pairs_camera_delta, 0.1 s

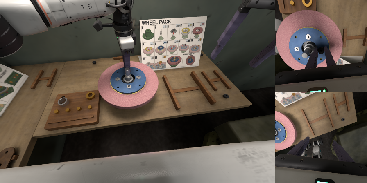R 290 -101 296, 0 59 81, 93 29 -21, 96. L -53 -119 498, -1 59 81, -27 -78 56, 26. Base. Head -5 54. Camera 481, 0 -59 -81

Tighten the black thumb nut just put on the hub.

R: position x=+0 y=+0 z=+0 | L: position x=+0 y=+0 z=+0 rotation rx=-0.5 ry=+17.1 rz=+22.8 grip=-26 | head pan=-0.1 tilt=+0.0
